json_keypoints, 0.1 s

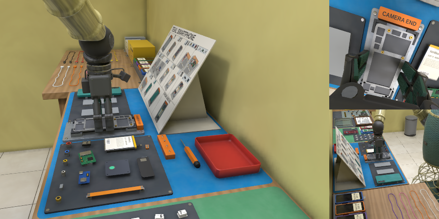R 641 62 26, 1 2 -100, -7 -100 -2, 80. Camera 603 -649 359, 28 88 -39, 96 -29 2
{"arm": {"points": [639.7, 59.2, 145.9, 644.2, 111.4, 27.0, 637.6, 12.1, 24.8]}}

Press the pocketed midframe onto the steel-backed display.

{"arm": {"points": [639.9, 59.0, 145.7, 644.7, 116.3, 27.0, 637.4, 6.9, 24.5]}}
